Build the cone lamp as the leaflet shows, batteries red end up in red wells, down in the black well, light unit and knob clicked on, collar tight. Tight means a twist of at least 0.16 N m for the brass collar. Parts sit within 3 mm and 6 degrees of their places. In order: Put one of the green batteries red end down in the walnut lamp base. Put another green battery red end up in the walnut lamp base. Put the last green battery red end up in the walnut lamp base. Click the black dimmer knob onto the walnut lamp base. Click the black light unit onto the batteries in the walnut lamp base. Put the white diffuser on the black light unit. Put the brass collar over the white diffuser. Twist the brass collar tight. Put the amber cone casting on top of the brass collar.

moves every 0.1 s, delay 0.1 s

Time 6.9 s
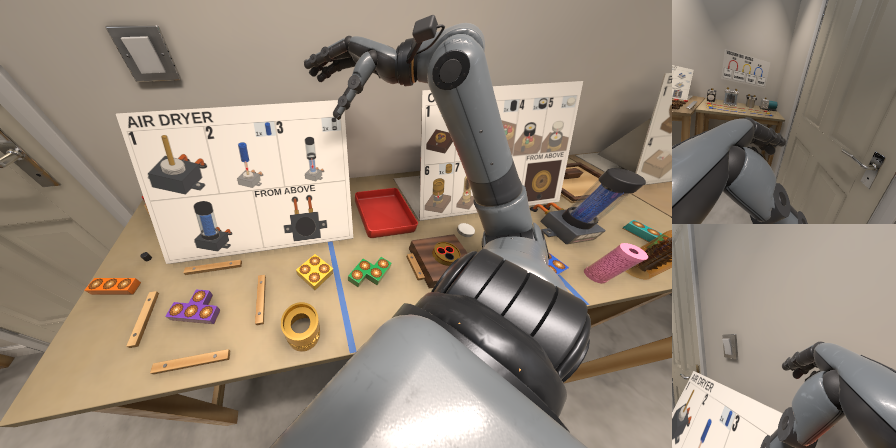C546 R495532370421561491457457579096t517487622i529606624m506607625r482607621e585584315 L372533257475558578597518517096t517513622i529394624m506393625r482393621e398564153 E457546

hold
R500498500 L500498500
R500494500e500494500 L500494500e500494500
R500488500e500488499 L500488500e500488500
R500482500e500482499 L500482500e501482500
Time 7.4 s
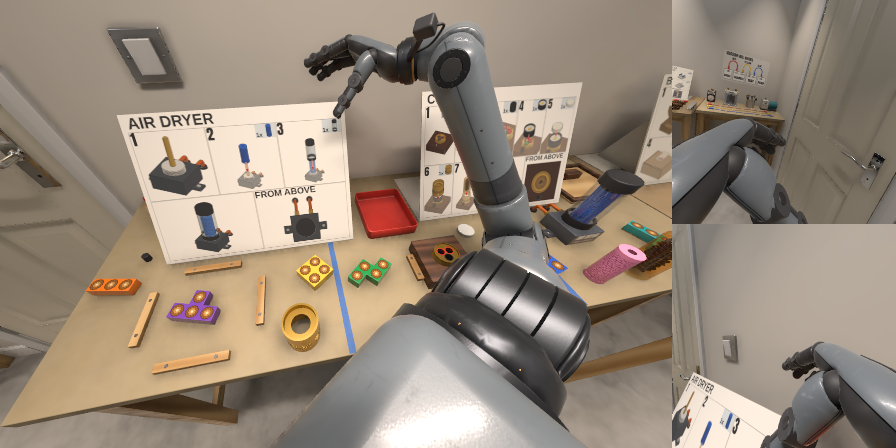C546 R495532370421560491458457579096t517487622i529606624m506607625r482607621e585584315 L372533257475558578597518517096t517513622i529394624m506393625r482393621e398564153 E457546

R500478500e500478500 L500478499e500478500
R500473500e500475503 L500473500e499474500
R500473500e500476503 L500474500e498474501
R500478500e500479501 L500479500e500479500
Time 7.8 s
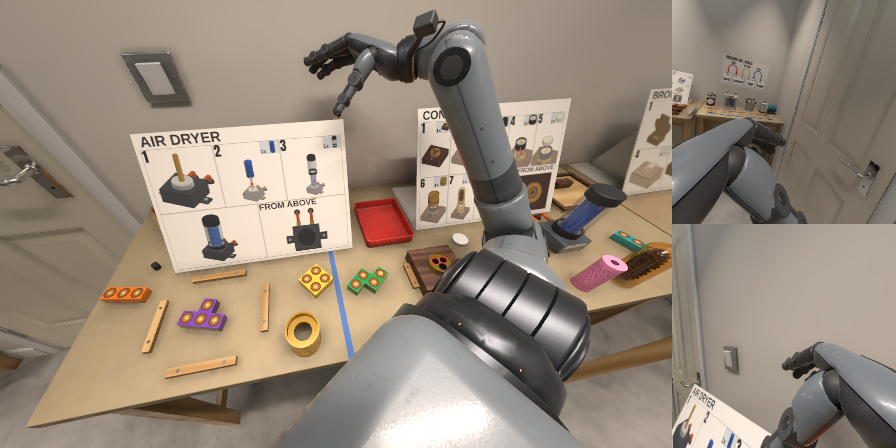C546 R495530370421560491458457580096t517487622i529606624m506607625r482607621e585583316 L372532257476558578597518517096t517513622i529394624m506393625r482393621e397562153 E457546

R500481500e500481499 L500480500e500481500
R500480499e500480499 L500479500e500480500
R500479499e500479500 L500478500e500479500
R500479500e500479500 L500479500e500479500
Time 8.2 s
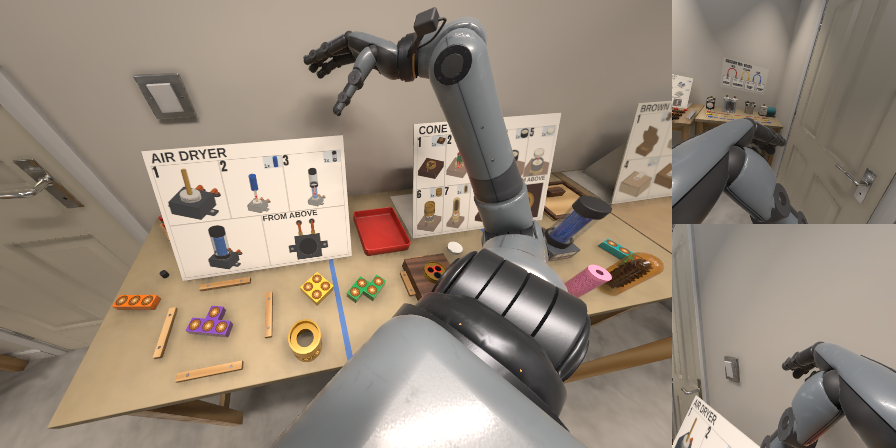C546 R495531370421560491458457579096t517487622i529606624m506607625r482607621e585583316 L372532257476558578597518517096t517513622i529394624m506393625r482393621e397562153 E457546

R500479500e500479500 L500479500e500479500
R500479500e500479500 L500479500e500479500
R500480500e500480500 L500480500e500480500
R500480500e500480499 L500481500e500481500
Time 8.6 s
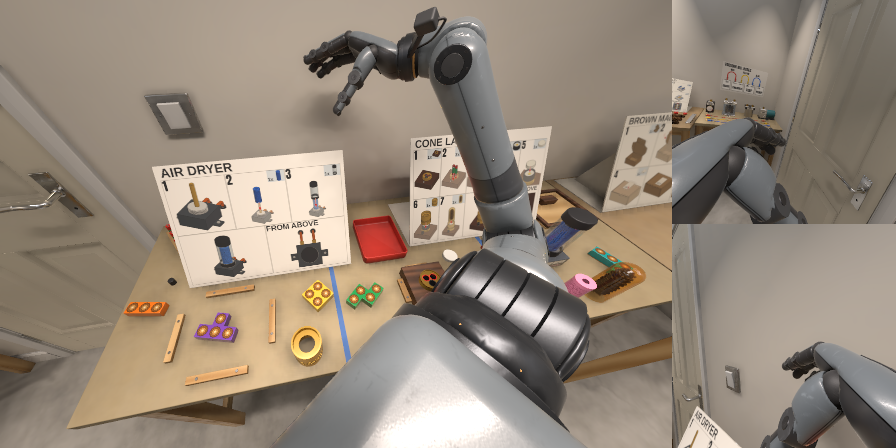C546 R495530370421561491457457580096t517487622i529606624m506607625r482607621e585583316 L372532257476558578597518517096t517513622i529394624m506393625r482393621e397562153 E457546

R500479500e500479499 L500480500e500480500
R500478500e500478499 L501478500e500478500
R500479500e500479499 L501478500e501478499
R500483500e500481497 L500482500e502482499
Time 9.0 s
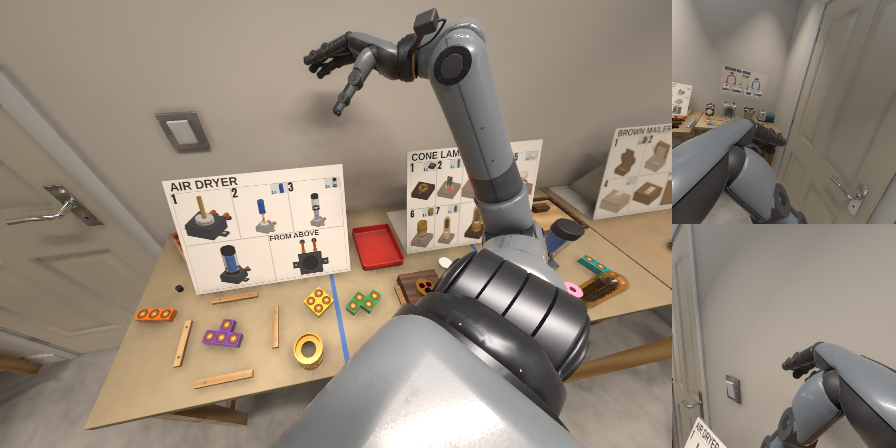C546 R495531370421561491457457579096t517487622i529606624m506607625r482607621e585584316 L372532257476558578597518517096t517513622i529394624m506393625r482393621e398563153 E457546

R500488500e501486497 L500488500e502488499
R500494500 L500495499
hold
hold
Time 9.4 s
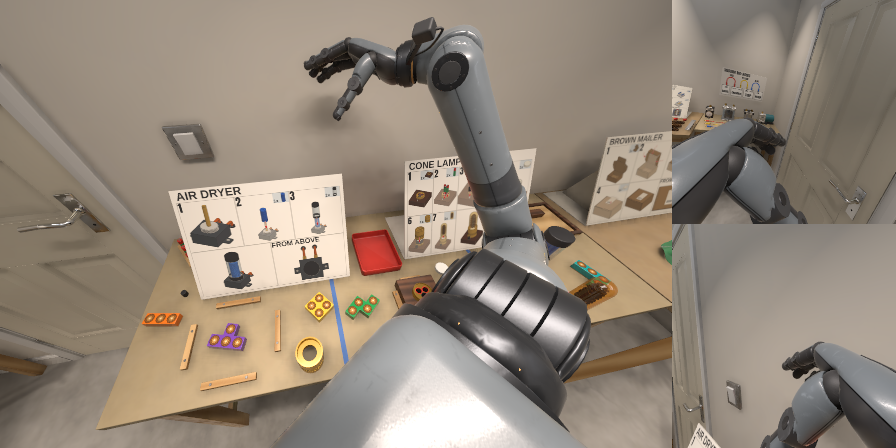C546 R495532370421561491457457579096t517487622i529606623m506607625r482607621e585585315 L372534257476558578597518517096t517513622i529394624m506393625r482393621e398564153 E457546

hold
L500499500
L500499500
B500500496
B500500487
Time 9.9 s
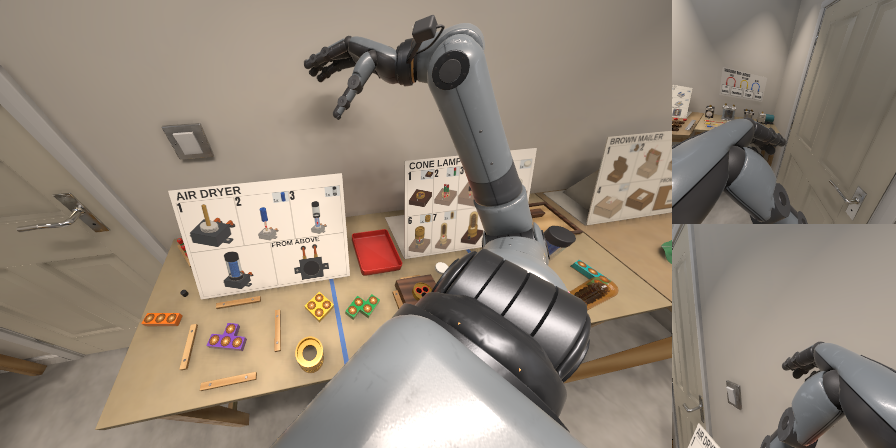C546 R495532370421561491457457579096t517487622i529606623m506607625r482607621e585584315 L372534257475558578597518517096t517513622i529394623m506393625r482393621e398564153 E457546

B500500475
R502500500 L501499501 B500500462
L502499502 B500500452
B500500443
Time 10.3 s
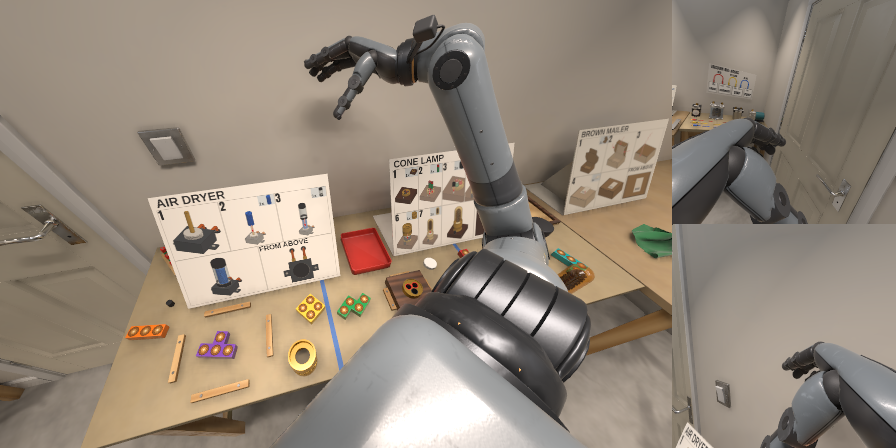C546 R496532370421561491457457579096t517487622i529606624m506607625r482607621e586585315 L372533257476558578597518517096t517513622i529394623m506393625r482393621e398564153 E457546

B500500435
R501499500 L500500500 B500500429
B500500424
L500500501 B500500421
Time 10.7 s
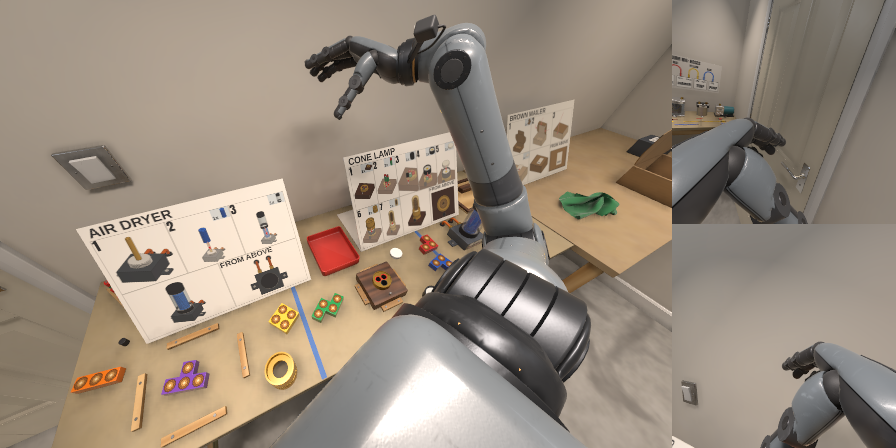C546 R496532370421561491457457579096t517487622i529606623m506607625r482607621e586585315 L372534257476558578597518517096t517513622i529394623m506393625r482393621e398564153 E457546

R501500500 B500500420
B500500421
B500500422
B500500426
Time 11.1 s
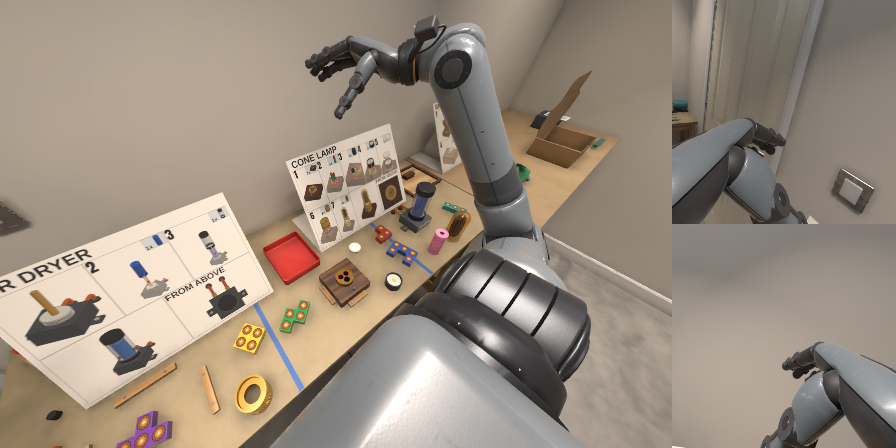C546 R496532370421560491457457579096t517487622i529606623m506607625r482607621e586585315 L372534257476558578597518517096t517513622i529394623m506393625r482393621e398563153 E457546

B500500433
B500500442
L500500499 B500500451
B500500461
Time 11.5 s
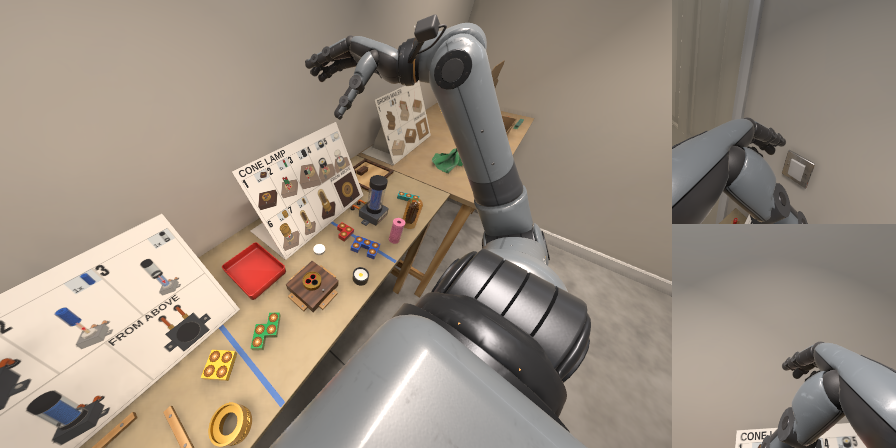C546 R496532370421560491458457580096t517487622i529606623m506607625r482607621e585585315 L372533257475558578597518517096t517513622i529394623m506393625r482393621e398563153 E457546

R498500499 L500500498 B500500472
B500500483
R498499500 L499500498 B499500492
B492500488
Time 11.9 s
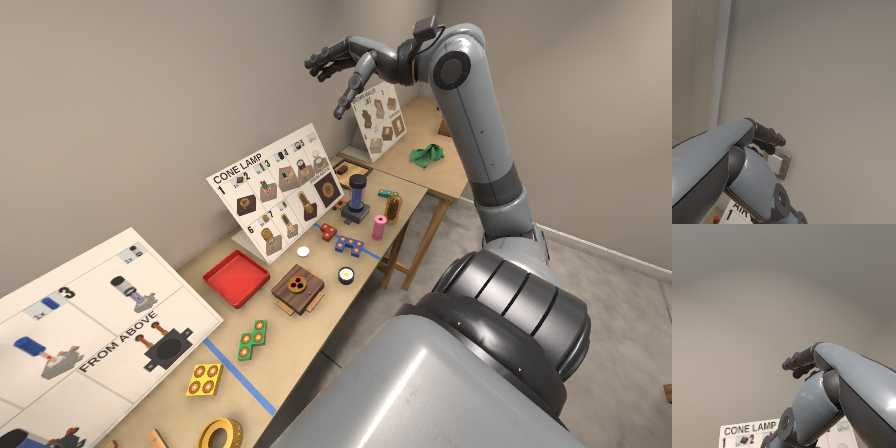C546 R495532370421560491457457580096t517487622i529606624m506607625r482607621e585584315 L372534257475558578597518517096t517513622i529394623m506393625r482393621e398564153 E457546

B482500474
R504499497 L503498499 B472501455
B464502441
R507499498 B458503433
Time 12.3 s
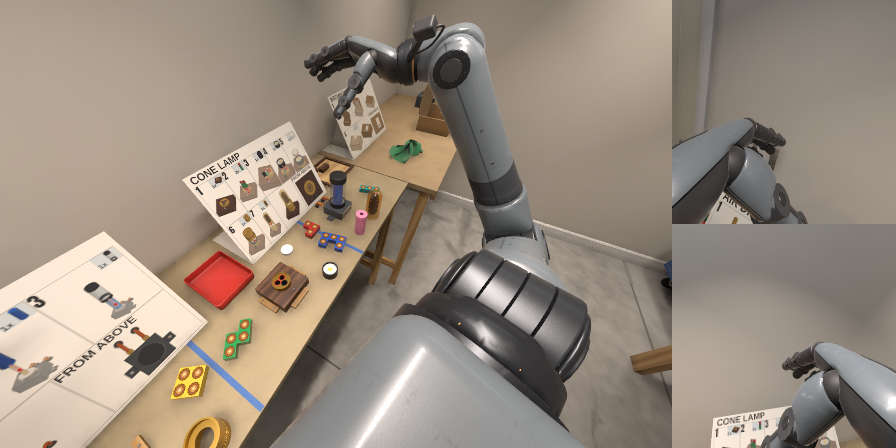C546 R496532370421561491457457580096t517487622i529606623m506607625r482607621e586584315 L372534257476558578597518517096t517513622i529394623m506393625r482393621e398564153 E457546

R503499499 B456503433
L499500499 B458503436
B463502444
B471501457
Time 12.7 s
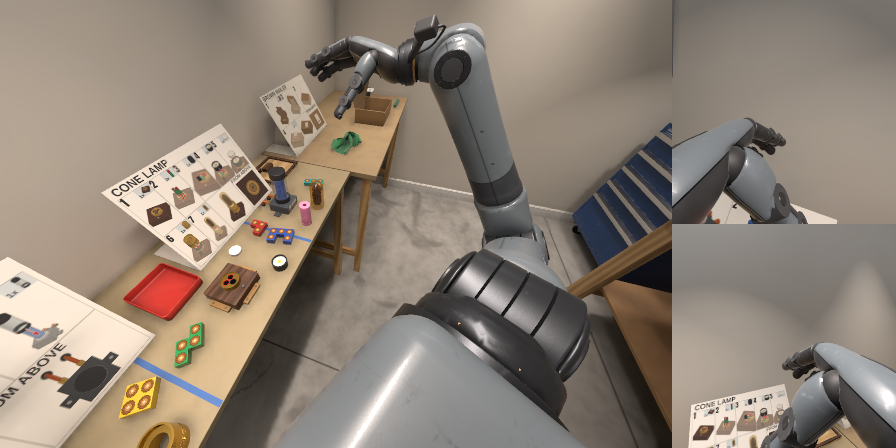C546 R496532370421560491458456579096t517487622i529606623m506607625r482607621e585585316 L372533257475558578597518517096t517513622i529394623m506393625r482393621e397563153 E457546

B481501473
R496501502 L497502501 B491500488
R494502502 L496502501
hold
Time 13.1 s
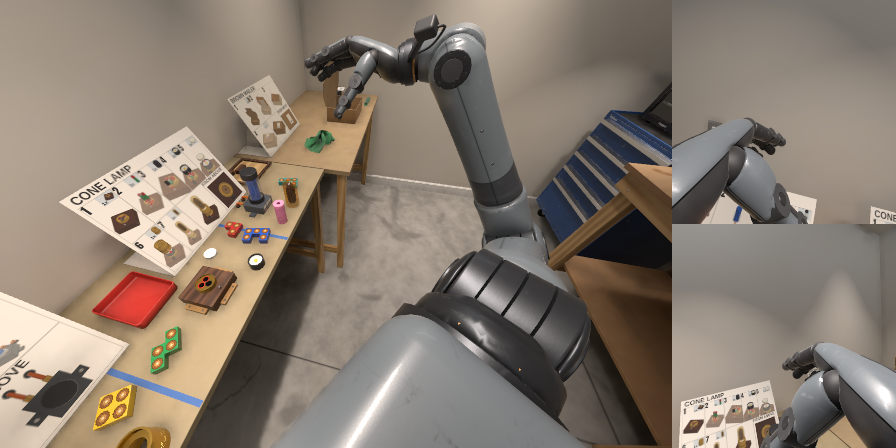C546 R495532370421560491458457579096t517487622i529606623m506607625r482607621e585585315 L372533257475558578597518517096t517513622i529394623m506393625r482393621e397564153 E457546

R498500501
hold
hold
hold
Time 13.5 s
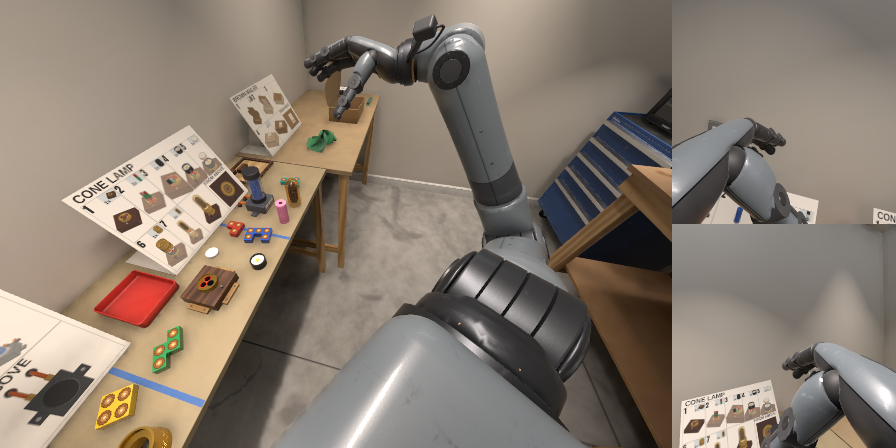C546 R495532370421560491458457579096t517487622i529606623m506607625r482607621e585584316 L372533257475558578597518517096t517513622i529394623m506393625r482393621e398564153 E457546

hold
hold
hold
E502500
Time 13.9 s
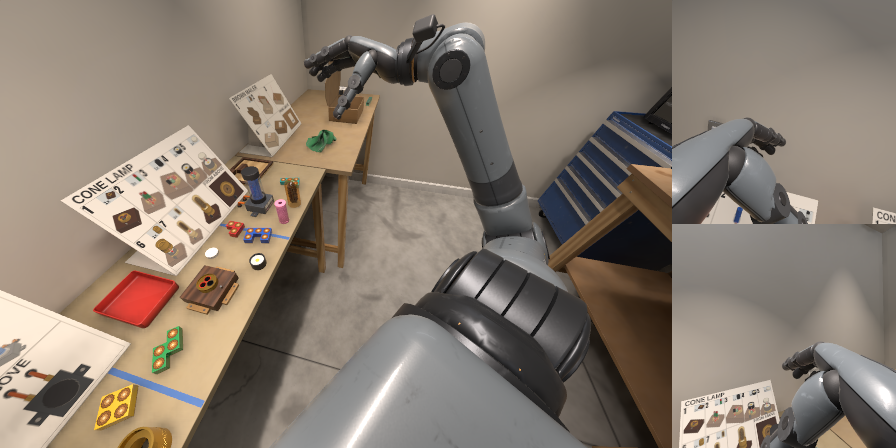C546 R495532370421561491457457579096t517487622i529606623m506607625r482607621e586584315 L372533257476558578597518517096t517513622i529394623m506393625r482393621e398564153 E457546

E515501
E541503
E574506
E606508
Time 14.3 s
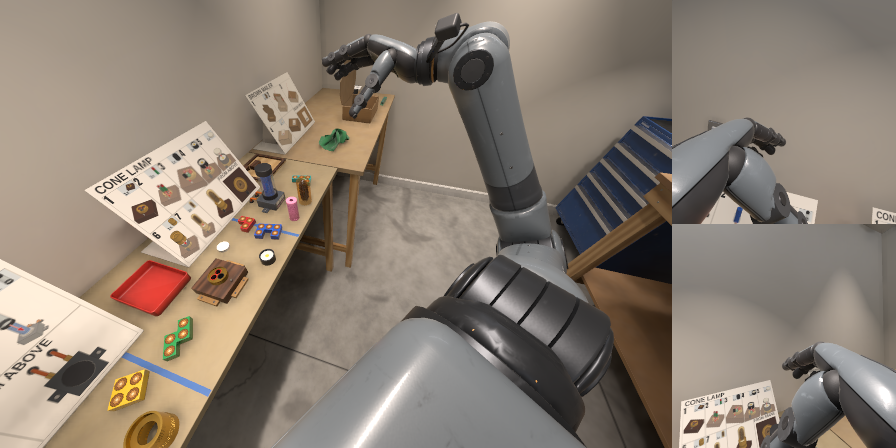C547 R515532369420560502469457585096t517487622i529606623m506607625r482607621e596584303 L377533274486558580598518504096t517513622i529394623m506393625r482393621e388564168 E465547

E631510
E647511
E651512
E644511
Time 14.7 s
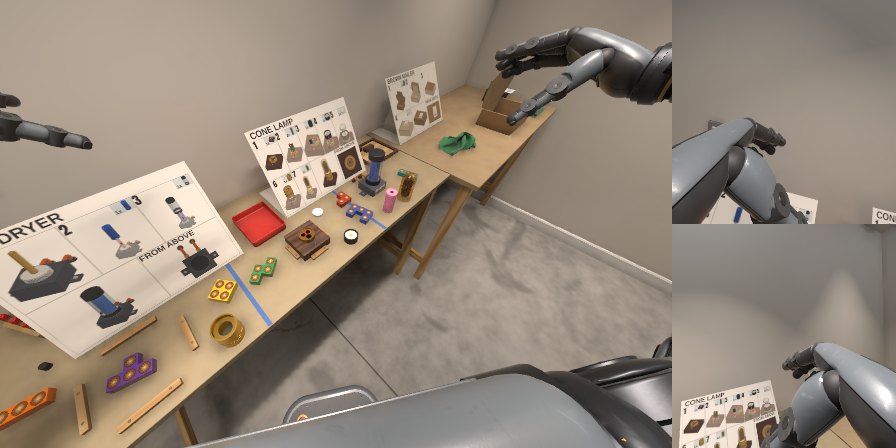C549 R590531338435560546521457588096t517487622i529606623m506607625r482607621e621583238 L422532335533558574584518448096t517513622i529394623m506393625r482393621e372563241 E499550

E626510
E598507
E562505
hold
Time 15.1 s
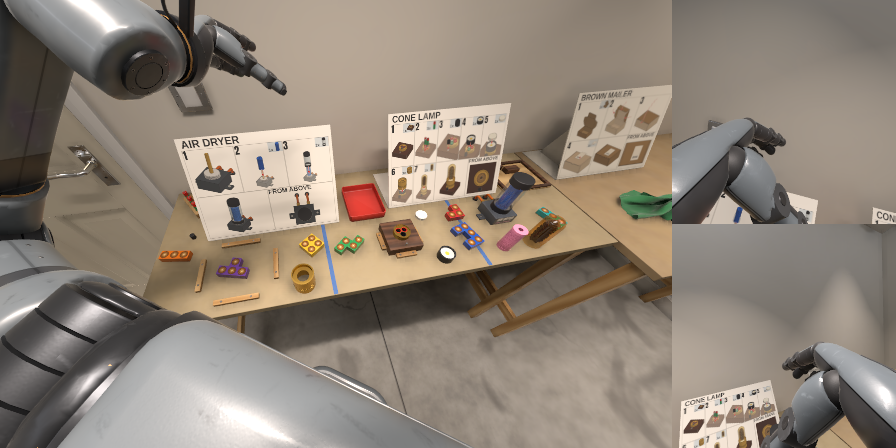C551 R629530286463560570559457568096t517487622i529606623m506607625r482607621e610583182 L478532360563558551551518416096t517513622i529394623m506393625r482393621e391562298 E526552

hold
hold
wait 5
Rr501487501
Rr503461495
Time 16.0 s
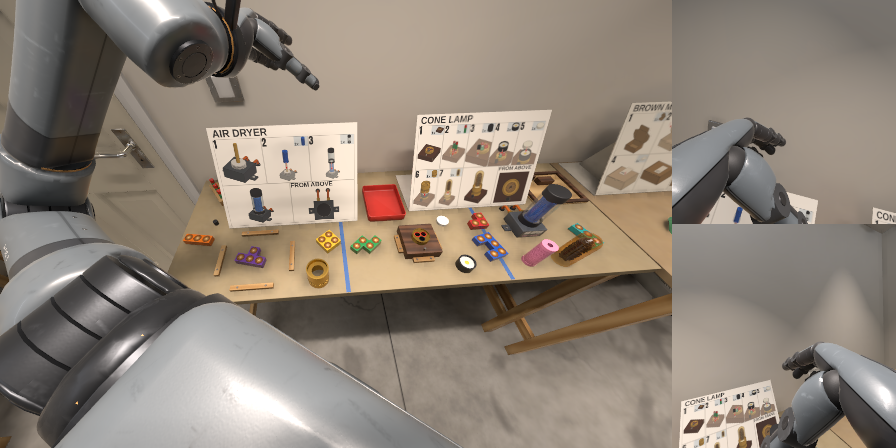C552 R631530281466560572562457566096t517487622i529606623m506607625r482607621e608583178 L484532360566558548547518414096t517513622i529394623m506393625r482393621e394562303 E528552

Rr505439469
Rr504447452
Rr501472452
hold
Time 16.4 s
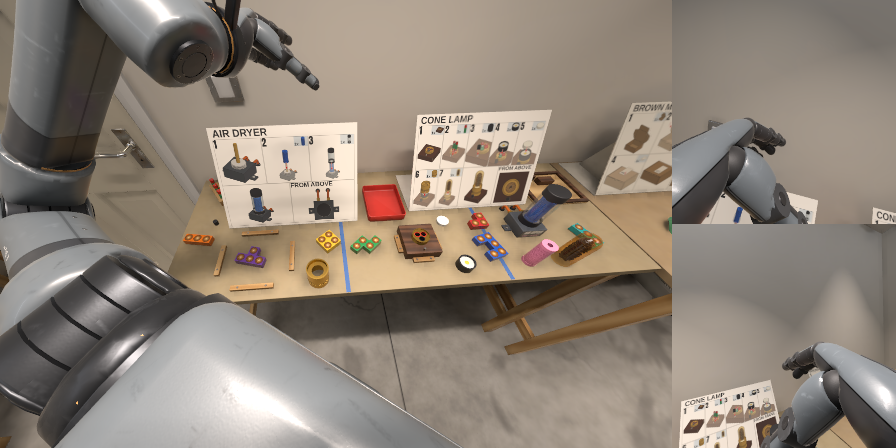C552 R631530281466560572562457566096t517487622i529606623m506607625r487542585e608583178 L484532360566558548547518414096t517513622i529394623m506393625r482393621e394562303 E528552

Rr500500490
Rr500500497
R499501501
R498505506499499503500
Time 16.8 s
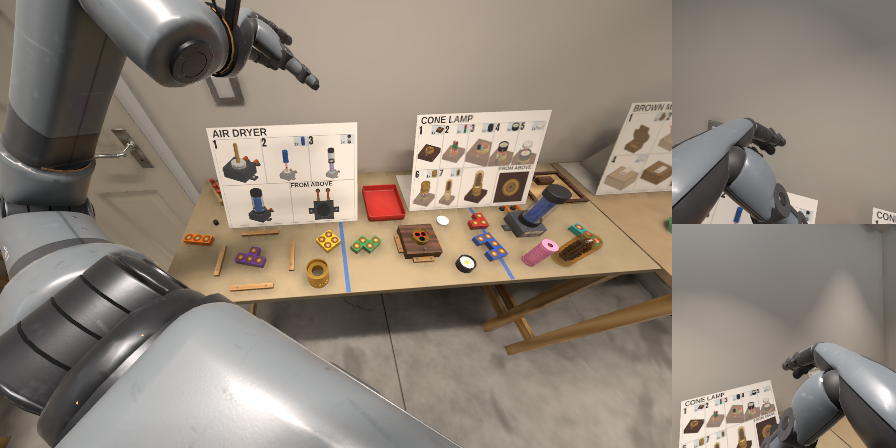C552 R631530281466560572562457566096t517487622i529606623m506607625r487540568e608583178 L484532360566558548547518414096t517513622i529394623m506393625r482393621e394562303 E528552

R496511513499498507500
R492517521498497511500
R488525528496496515500
R484533533495495519500
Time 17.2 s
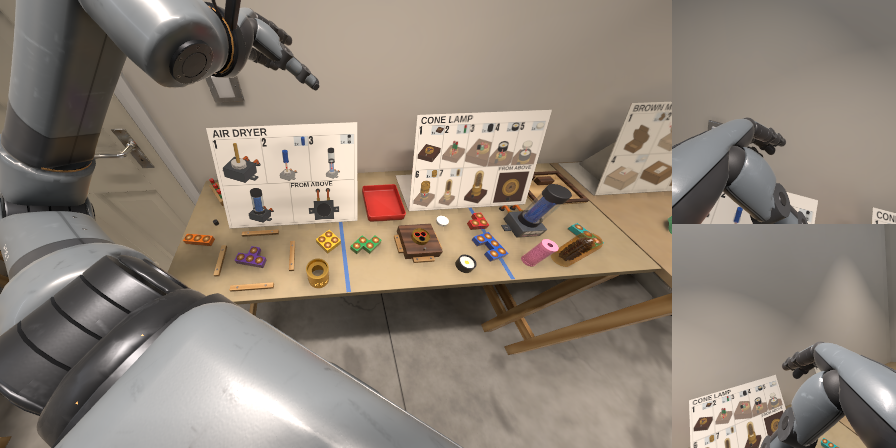C552 R628536287456557569564466569096t517487622i529606623m506607625r487540567e609583179 L484531360566558548548518414096t517513622i529394623m506393625r482393621e394562303 E528552

R480540536494495523500
R475546538492495525500
R471552538490496527500e503502508
R467557535488497528500e502501507
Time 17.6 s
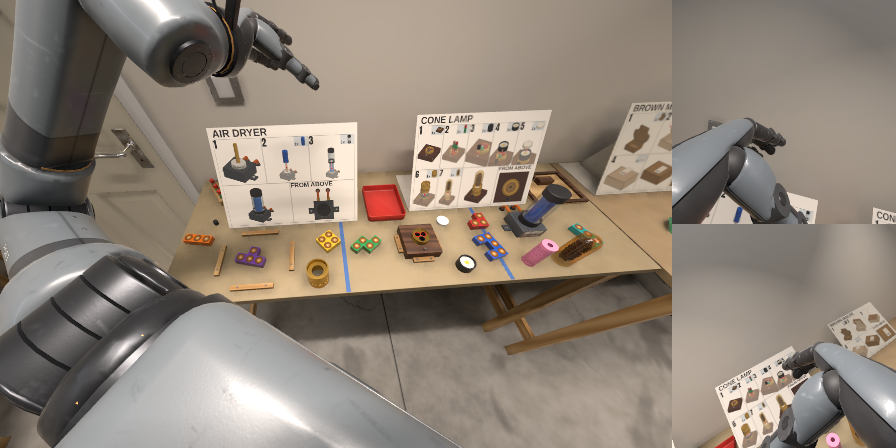C552 R617553303433545559565497576096t517487622i529606623m506607625r487540567e610584183 L484531360566558548548518414096t517513622i529394623m506393625r482393621e394562303 E528552

R464560531487498528500e502502507
R462563526485499528500e502502508
R461564521484499527500e502502507
R461562515483500526500e501502507
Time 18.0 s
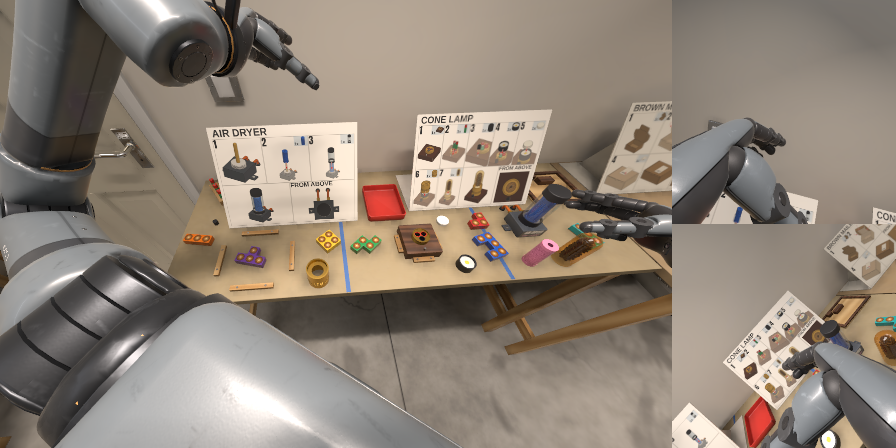C552 R601578315416523549554538575096t517487622i529606623m506607625r487540567e611585187 L484531360566558548548518414096t517513622i529394623m506393625r482393621e394562303 E528552

R463559509483502523500e500502505
R466554503484502520500e501501504
R469548499486502517500e501501503
R475539497487502513500e501500503
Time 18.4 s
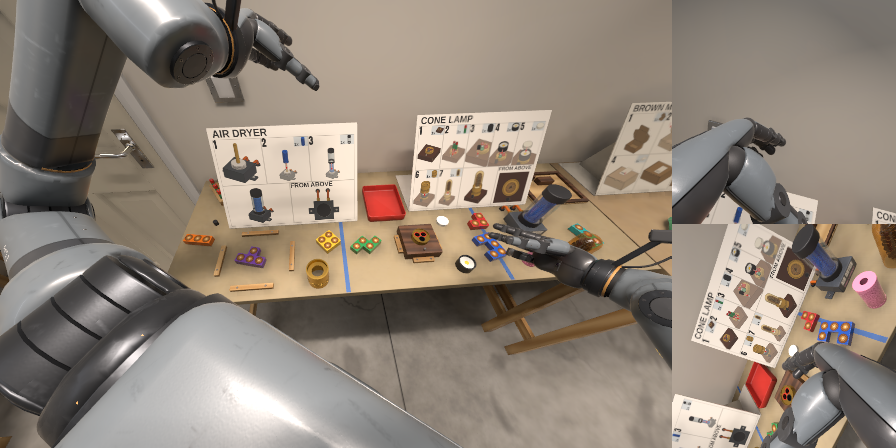C552 R585602318412506547537570561096t517487622i529606623m506607625r487540567e611586189 L484532360566558548548518414096t517513622i529394623m506393625r482393621e394562303 E528552

R481530497490501509500e501499503
R488520497493501506500e501499502
R494510498496501503500
R498503499
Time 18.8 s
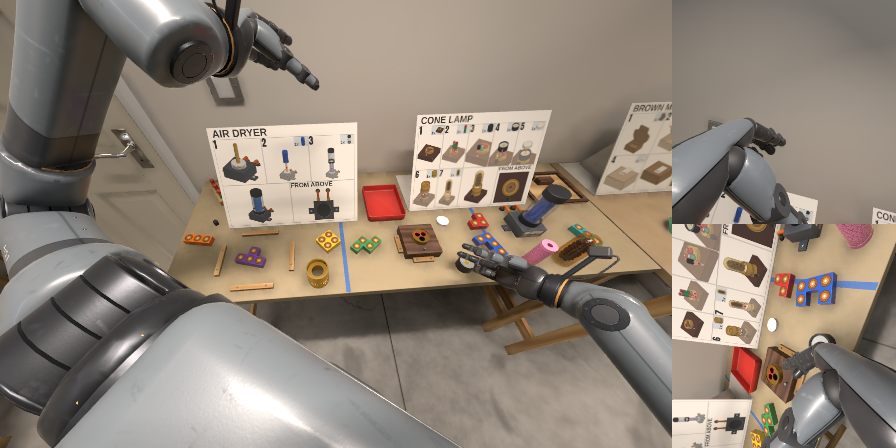C552 R578613317412500548528582550096t517487622i529606623m506607625r487540567e612586190 L484532360566558548547518414096t517513622i529394623m506393625r482393621e394562303 E528552

R500500499500500500500
R500500500
hold
hold
Lr500505501
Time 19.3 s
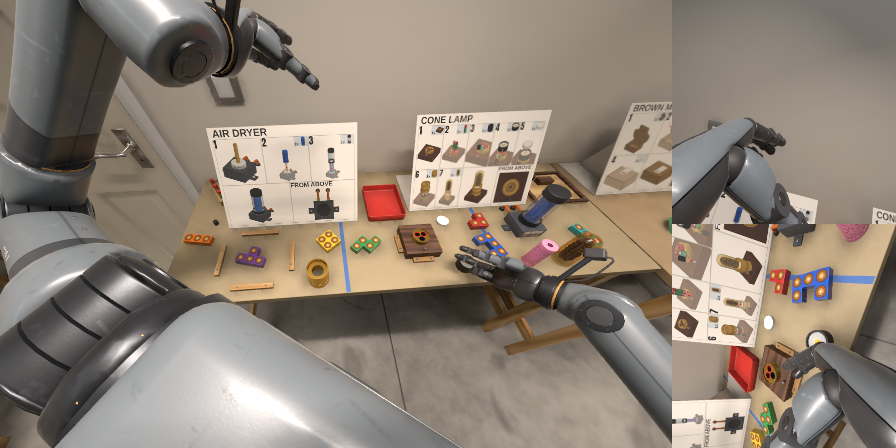C552 R578614317412500548528582550096t517487622i529606623m506607625r487540567e612586190 L484532360566558548547518414096t517513622i529394623m506393625r482393621e394562303 E528552

Lr502527499
Lr505559479
Lr504560453
Lr502538448
hold
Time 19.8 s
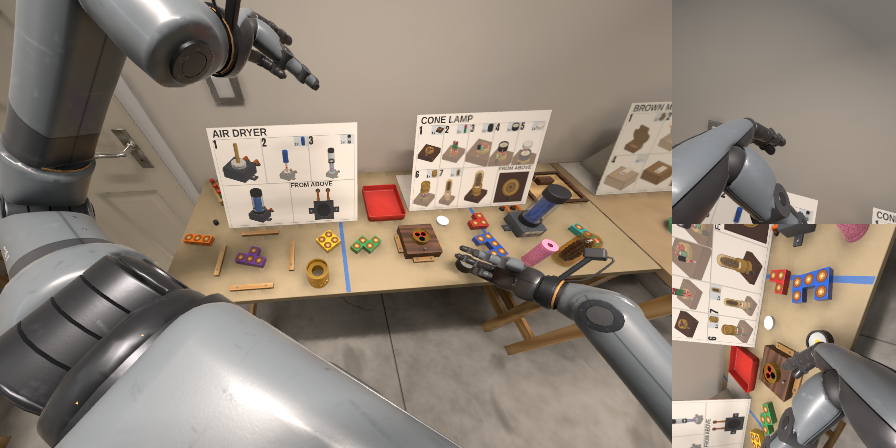C552 R578614317412500548528582550096t517487622i529606623m506607625r487540567e612586190 L484532360566558548548518414096t517513622i529394623m506393625r487456591e394562303 E528552

Lr500501487
Lr500500496
hold
L502501499499501499500
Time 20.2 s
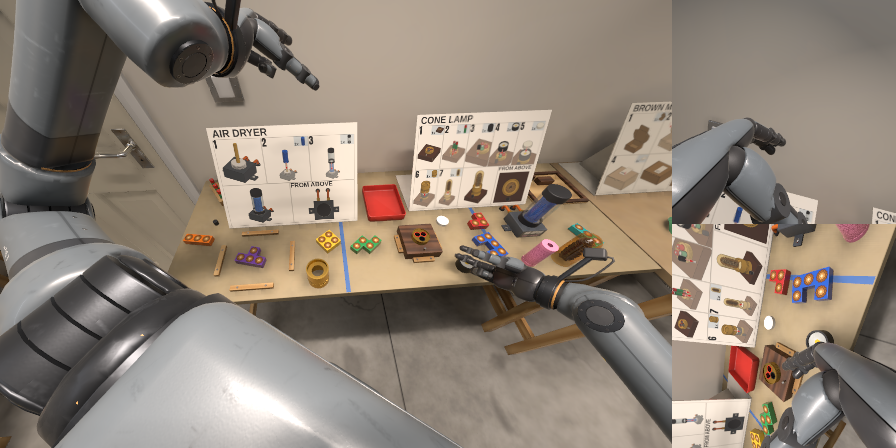C552 R578614317412500548528582550096t517487622i529606623m506607625r487540567e612586190 L484532360566558548547518414096t517513622i529394623m506393625r487460567e394562303 E528552

L507503497497503496500
L512505494495505493500e501502500
L517507492492507490500e500501499
L521508488489508487500e499501499
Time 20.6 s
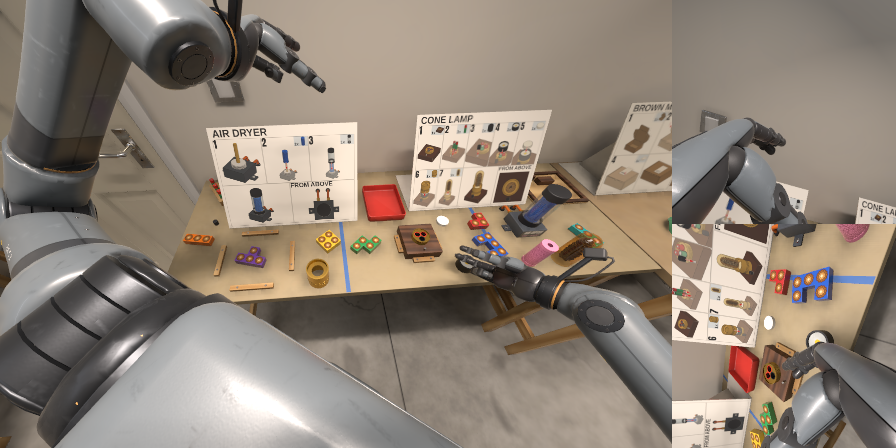C552 R578614317412500548528582550096t517487622i529606623m506607625r487540567e612586190 L489534358574555539543507410096t517513622i529394623m506393625r487460567e394563303 E528552

L525508484486510483500e501505500
L529507480483511479500e500506499
L532503476479512475500e503506501
L535498472473512470500e503506502
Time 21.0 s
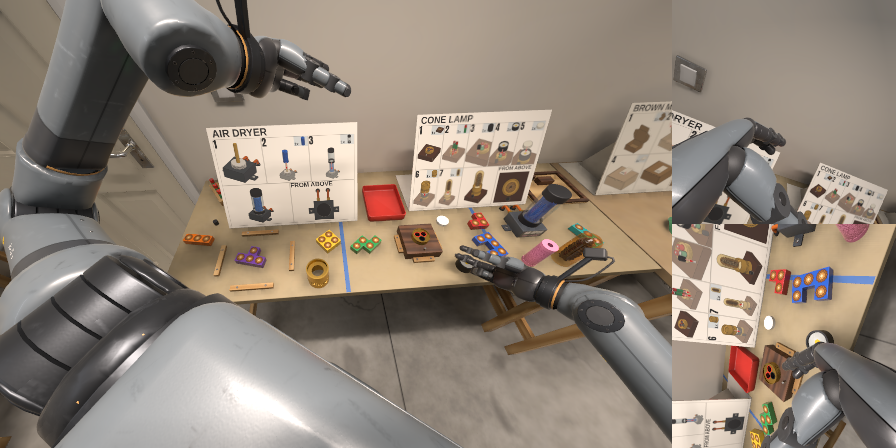C552 R578614317412500548528582550096t517487622i529606623m506607625r487540567e612586190 L502536348592536515526473407096t517513622i529394623m506393625r487460567e394564303 E528552

L535491469468512466500e503506502
L532485469463511464500e503506502
L527479471457509463500e504507503
L522474475451508462500e505506503
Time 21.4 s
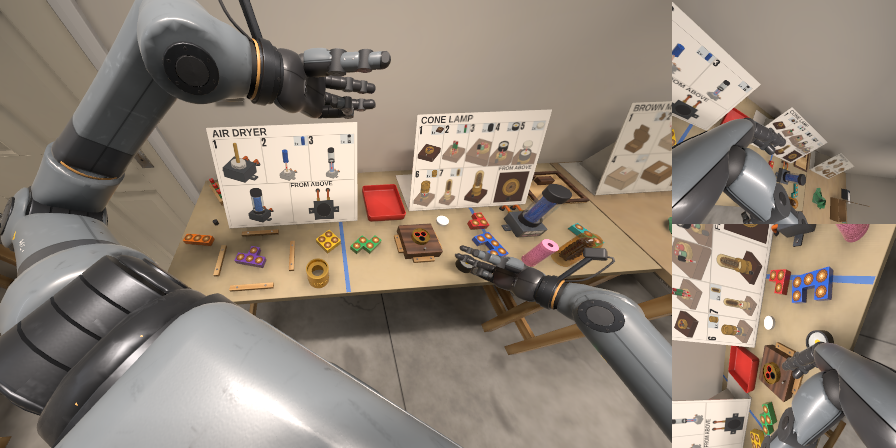C552 R578614317412500548528582550096t517487622i529606623m506607625r487540567e612586190 L516528335599487495487425436096t517513622i529394623m506393625r487460567e396566304 E528552

L517471482445508462500e504508503
L511470491439508463500e504508503
L506472502434508465500e504509503
L503477512431508467500e505509504
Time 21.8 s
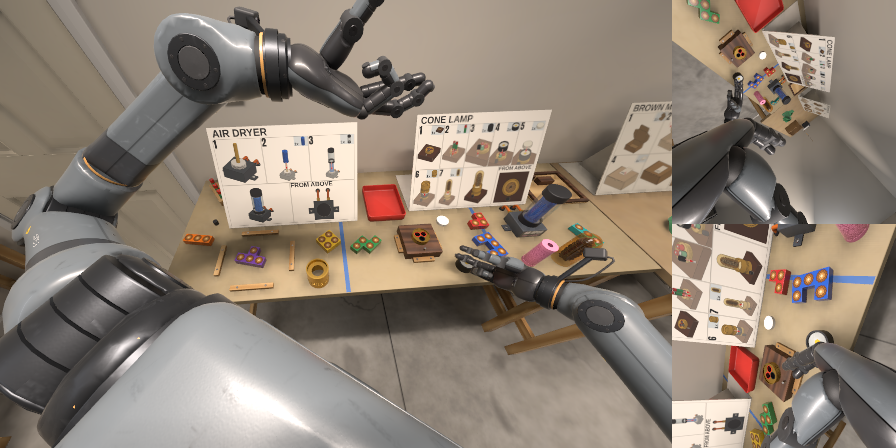C552 R578614317412500548528582550096t517487622i529606623m506607625r487540567e612586190 L521514331579443521439422515096t517513622i529394623m506393625r487460567e397568306 E528552

L502483518431508469500
L502491522431508472500
L503499524432508474500
L504506527432507475500
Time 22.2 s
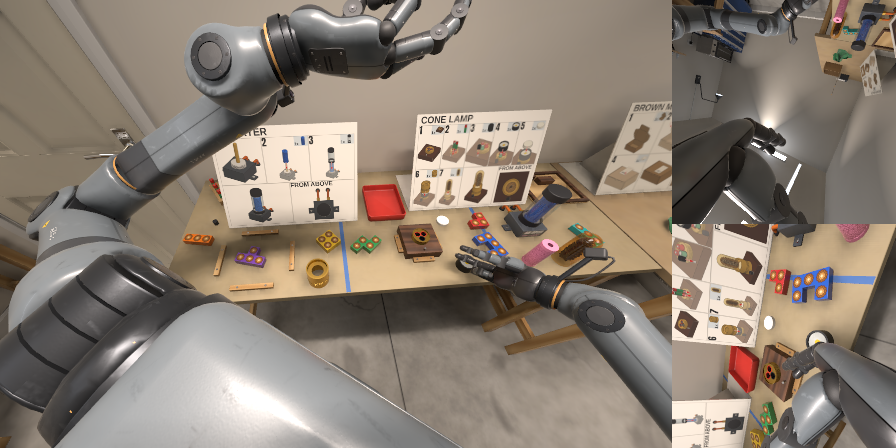C552 R578613317413500548528582550096t517487622i529606623m506607625r487540567e612586190 L521510342562461568426500567096t517513622i529394623m506393625r487460567e399569308 E528552

L504514529431506475500
L505522530432505476500e505503505
L505529530434503476500e505502505
L505534528437501477500e504501504
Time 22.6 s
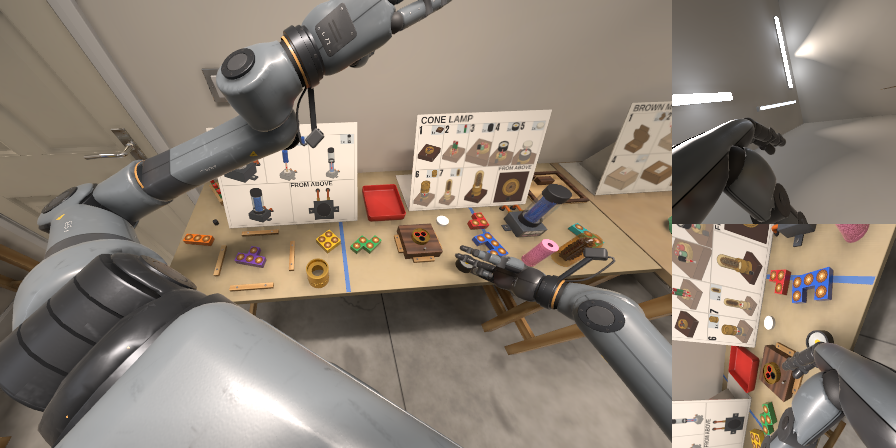C552 R578614317413500548528582550096t517487622i529606623m506607625r487540567e612586190 L523521355564517575445578529096t517513622i529394623m506393625r487460567e402570310 E528552

L505540525439498478500e503501504
L504544522443495480500e504501504
L503547519446493482500e504501504
L501548515450491484500e502500503
